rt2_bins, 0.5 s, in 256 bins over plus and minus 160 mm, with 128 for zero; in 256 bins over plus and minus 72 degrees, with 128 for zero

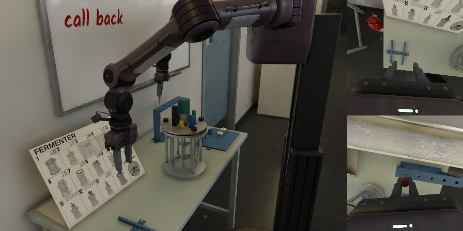R 559 -353 278, 14 -1 -99, -9 -100 0, 16. L 537 348 239, 0 0 -100, -29 -96 0, 44. Base. Camera 252 1108 691, 15 -93 -34, -99 -15 -2

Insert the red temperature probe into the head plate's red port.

0 131 149 202 128 128 139 255 128 128 128 128 128 128 152 128 128 128
